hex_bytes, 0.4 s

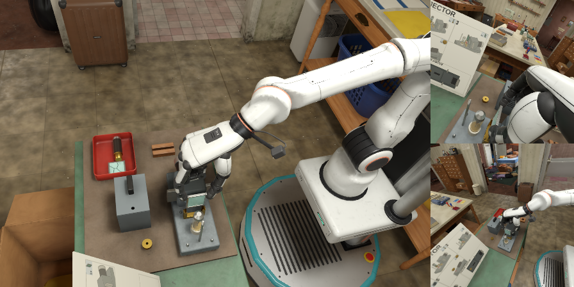R 36 730 413, -8 96 -27, -97 -13 -20, 27, tips 21 33 177, 22 99 178, 9 64 89, -15 61 79, -31 60 72. Base. Camera 893, 9 78 62, 99 -11 0

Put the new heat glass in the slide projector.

7D57EA8838138137FFEA3800800800800800800800800800800800800800800800800800800
